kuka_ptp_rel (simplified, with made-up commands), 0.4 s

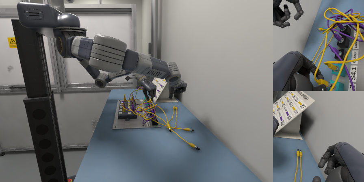R joints 67 82 -105 81 -46 31 131, 569 -262 160, 15 33 -93, 80 51 31, 10, tips 18 29 107, 18 65 108, 6 43 74, -10 40 66, -22 39 59. L joints 2 38 -45 80 35 -67 -24, 513 -85 87, 15 1 -99, -40 91 -5, 0, tips 16 -36 123, 19 -59 125, 7 -45 63, -10 -43 56, -22 -42 51. Torso joints 670. Base. Camera 100 -929 405, 34 90 -26, 93 -36 -1

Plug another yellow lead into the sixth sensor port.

L: PTP_REL {A1 0.05, A2 -0.29, A3 -0.06, A4 -0.45, A5 -0.03, A6 0.58, A7 -0.38}
L: GRIP(0.0)
